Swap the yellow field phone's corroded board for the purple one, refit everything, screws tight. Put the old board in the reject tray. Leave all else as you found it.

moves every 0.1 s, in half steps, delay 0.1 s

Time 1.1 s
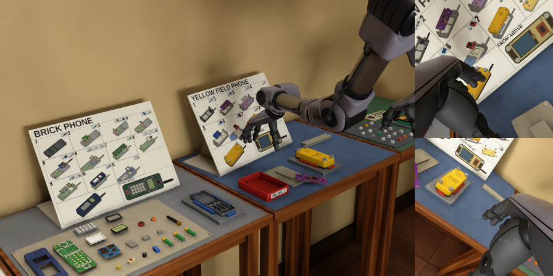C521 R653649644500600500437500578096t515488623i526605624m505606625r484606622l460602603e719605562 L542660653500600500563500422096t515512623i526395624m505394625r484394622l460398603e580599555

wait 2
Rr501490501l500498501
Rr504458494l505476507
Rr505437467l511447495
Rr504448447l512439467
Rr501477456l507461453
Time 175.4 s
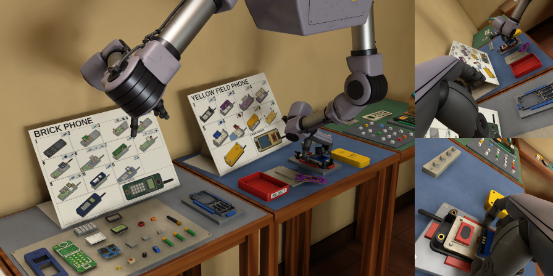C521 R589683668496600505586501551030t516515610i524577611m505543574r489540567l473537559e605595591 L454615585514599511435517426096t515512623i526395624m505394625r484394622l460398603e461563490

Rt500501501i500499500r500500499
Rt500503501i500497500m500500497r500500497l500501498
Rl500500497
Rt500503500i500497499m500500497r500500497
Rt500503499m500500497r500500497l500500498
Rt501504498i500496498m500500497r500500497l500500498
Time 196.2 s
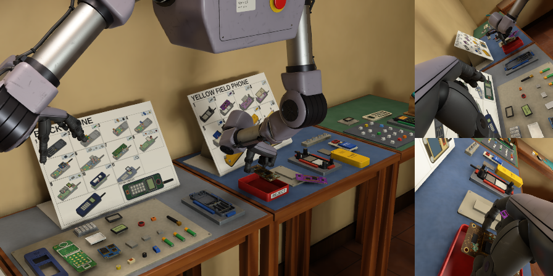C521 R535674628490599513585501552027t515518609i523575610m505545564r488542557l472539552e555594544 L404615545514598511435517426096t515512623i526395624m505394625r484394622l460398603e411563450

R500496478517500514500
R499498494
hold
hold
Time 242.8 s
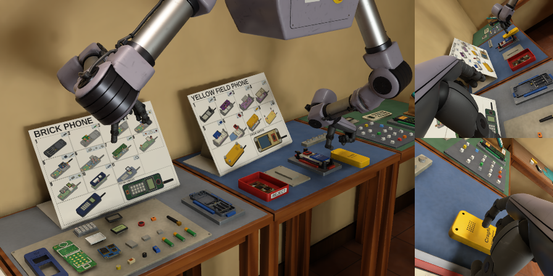C521 R616674673499600501585501552034t515513612i524580613m505543574r489540566l473538559e625588593 L442615575514598511435517426096t515512623i526395624m505394625r484394622l460398603e449563479

R550522509
R519526503499500498500
R504514500
hold
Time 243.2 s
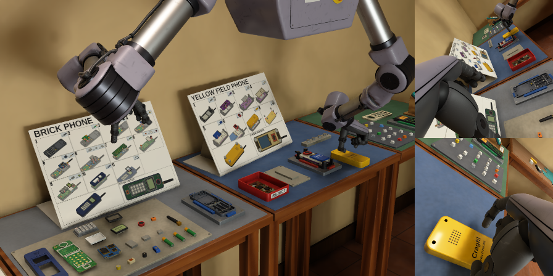C521 R623678674500600500585500552034t515513612i524580613m505543574r489540566l473538559e627587596 L442615575514599511435517426096t515512623i526395624m505394625r484394622l460398603e449563479

hold
hold
R498510501t500497504i500503504
R498520501t500493509i500507509
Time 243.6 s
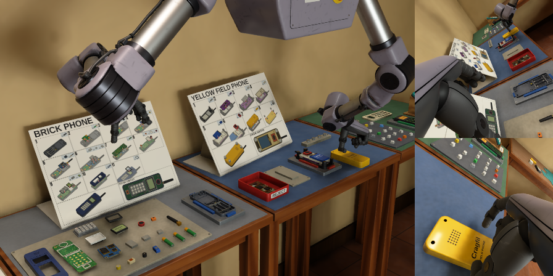C521 R623679674500600500585500552035t515512613i524581614m505543574r489540566l473538559e626587596 L442615575514598511435517426096t515512623i526395624m505394625r484394622l460398603e449563479

R499526503500498500500i500505508
R501526502i500503504
R500522500
R498514501
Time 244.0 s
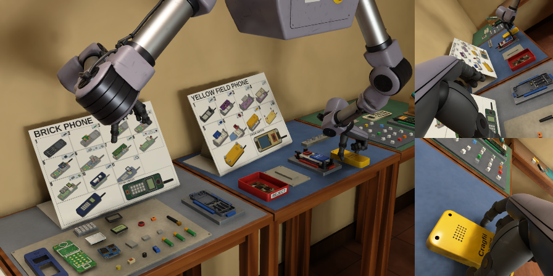C521 R623684674500600500585500553044t515506621i524587622m505543574r489540566l473538559e622589597 L442615575514599511435517426096t515512623i526395624m505394625r484394622l460398603e449563479

R500510500
R500508500
R500506500
hold
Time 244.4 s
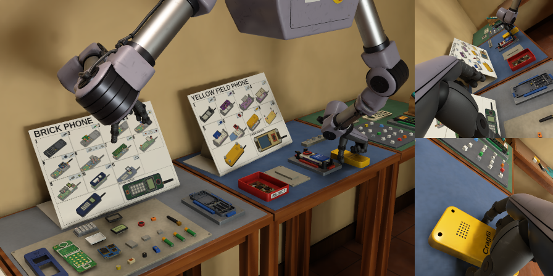C521 R623686674500600500585500553044t515506621i524587622m505543574r489540566l473538559e621590598 L442615575514599511435517426096t515512623i526395624m505394625r484394622l460398603e449563479

hold
Rt501502498i500498498
Rt501505493i500495493
R500500500
Rt500504493i500496493
Rt500505493i500495493
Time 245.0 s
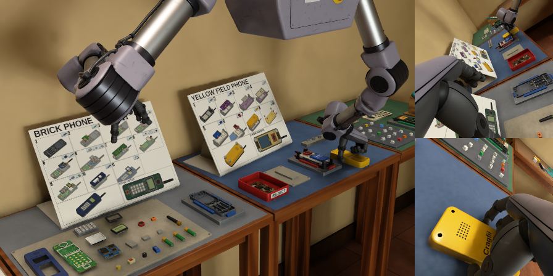C521 R623686674500600500585500553037t516510615i524582616m505543574r489540566l473538559e621590598 L442615575514598511435517426096t515512623i526395624m505394625r484394622l460398603e449563479

Rt500502501i500498501
Rt500504502i500496502m500500498r500500499l500500499
Rt500506503i499492502m500500497r500500497l500500497
Rt501508500m500500497
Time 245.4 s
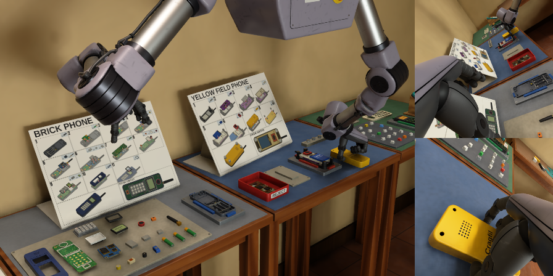C521 R623686674500600500585500553036t515512613i524581615m505543574r489540566l473538559e621590598 L442615575514599511435517426096t515512623i526395624m505394625r484394622l460398603e449563479

Rt501508499i499492498m500500497r500500497
R500498500m500500497r500500497l500500498
R500492500m500500497l500500498
R500482500m500500497r500500497l500500498
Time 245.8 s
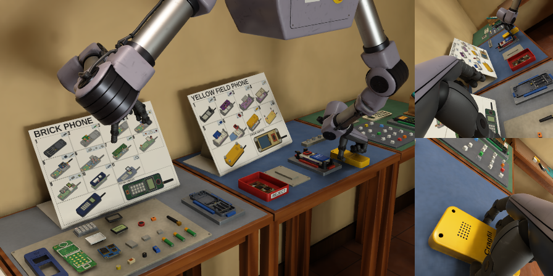C521 R623686674500600500585500553034t515512614i524580615m505543569r489540561l473538556e622589597 L442615575514599511435517426096t515512623i526395624m505394625r484394622l460398603e449563479

R500472500m500500497r500501497l500501498
R500468500
R500478500m500500497r500501497l500501498
hold
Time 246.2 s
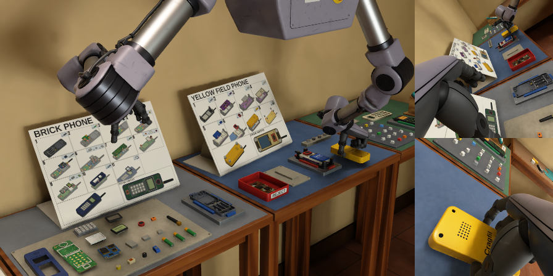C521 R623680674500600500585500553034t515512614i524580615m505543566r488541558l473538553e625588596 L442615575514598511435517426096t515512623i526395624m505394625r484394622l460398603e449563479

hold
Rm500501498r500501499l500501499
hold
hold
R485480496
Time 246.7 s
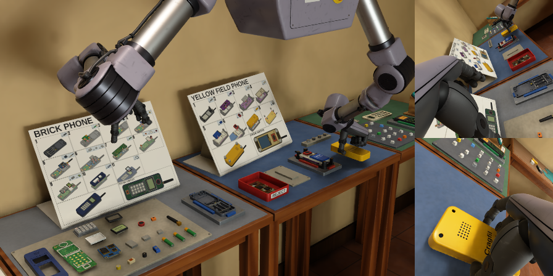C521 R623679674500600500585500553035t515512614i524580615m505544563r488542556l472540552e626587596 L442615575514599511435517426096t515512623i526395624m505394625r484394622l460398603e449563479

R467464490499502498500
R442476481497502499500
R419494474497502499500
R403502467497502499500
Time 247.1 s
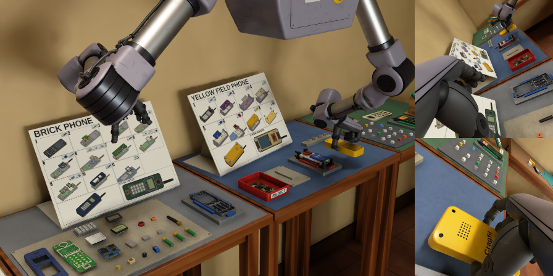C521 R614674671501600499586500552035t515512614i524580615m505544563r488543556l472540551e624588593 L443615575514598511435517426096t515512623i526395624m505394625r484394622l460398603e449563479

R404502469497502499500
R423502477497502499500
R443502483497502499500
R470500491
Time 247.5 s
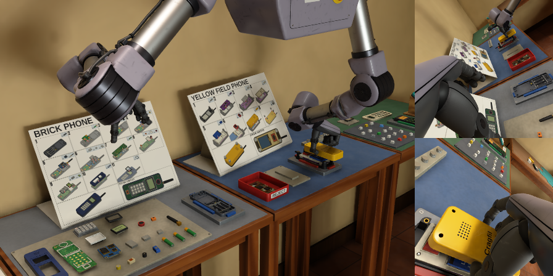C521 R595675665502600497586500550035t515512614i524580615m505544563r488543556l472540551e608594587 L442615575513599511435517426096t515512623i526395624m505394625r484394622l460398603e449563479

hold
R502500499
hold
hold
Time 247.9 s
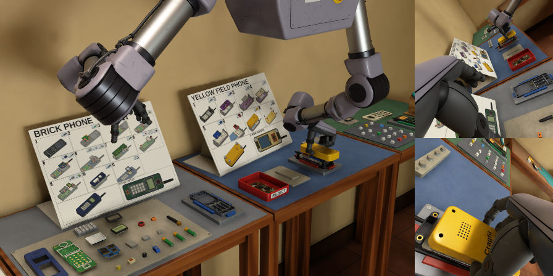C521 R593675664502600497587500550035t515512614i524580615m505544563r488543556l472540551e604595586 L442615575514599511435517426096t515512623i526395624m505394625r484394622l460398603e449563479

hold
R491500510
R484502520
R484504520
R490508513
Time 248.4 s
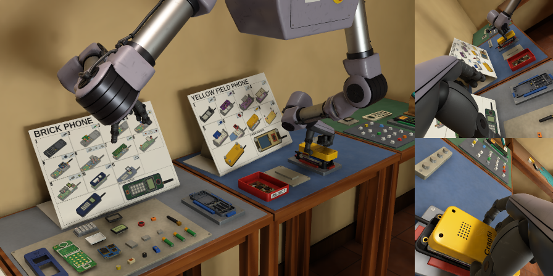C521 R591675667502600497587500550035t515512614i524580615m505544563r488543556l472540551e602595589 L442615575514599511435517426096t515512623i526395624m505394625r484394622l460398603e449563479

hold
Rt502508499m500501500l500501499
hold
hold
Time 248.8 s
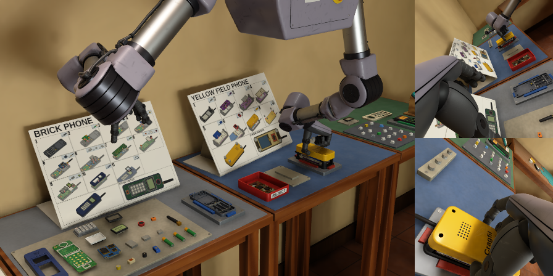C521 R590676668502600497587500550035t515512614i524580615m505545563r488543556l472540551e601596590 L442615575514599511435517426096t515512623i526395624m505394625r484394622l460398603e449563479

R500502500
R500506500
R498510501
R498512501
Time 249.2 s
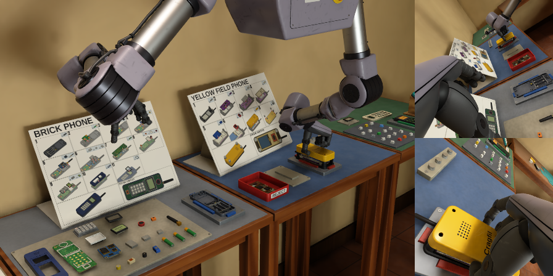C521 R590677668502600497586500550035t516512614i524580615m505545563r488543556l472541551e601596590 L442615575514599511435517426096t515512623i526395624m505394625r484394622l460398603e449563479

R500500500
hold
hold
hold
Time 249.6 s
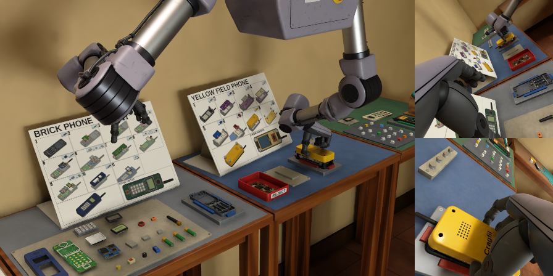C521 R590677668502600497586500550035t516512614i524580615m505545563r488543556l472541551e601596590 L442615575514599511435517426096t515512623i526395624m505394625r484394622l460398603e449563479

hold
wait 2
R502502499
R502506499
R500510500
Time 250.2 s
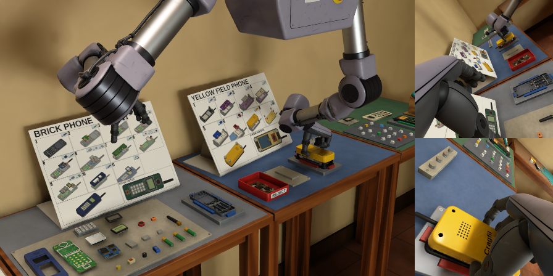C521 R590678668502600497586500550035t516512614i524580615m505545563r488543556l472541551e601596590 L442615575514599511435517426096t515512623i526395624m505394625r484394622l460398603e449563479

R500510500501500502500
R500510500
R502510499
R501510502
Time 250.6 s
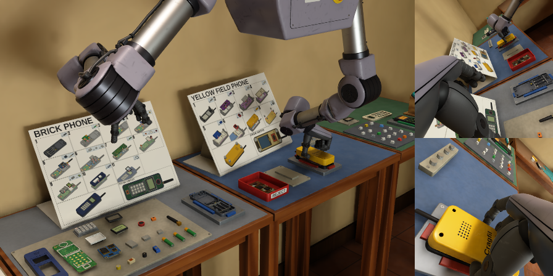C521 R590680668501600497586501550035t516512614i524580615m505545563r488543556l472541551e600596591 L442615575514599511435517426096t515512623i526395624m505394625r484394622l460398603e449563479

R501510502
R500506500
R500502500
hold
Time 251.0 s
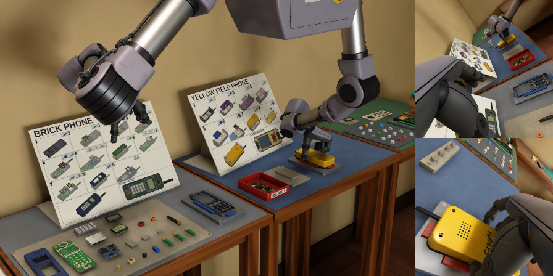C521 R590682668501600497586501550036t515512614i524580614m505545563r488543556l472541551e600596591 L442615575514599511435517426096t515512623i526395624m505394625r484394622l460398603e449563479

hold
Rt501505499i499495499
Rt500501500i500499500
Rt500500501i500500501
Rt500500502i500501502
Rt500499502i500501502
Rt500499503i500501503
Rt500499503i500501503
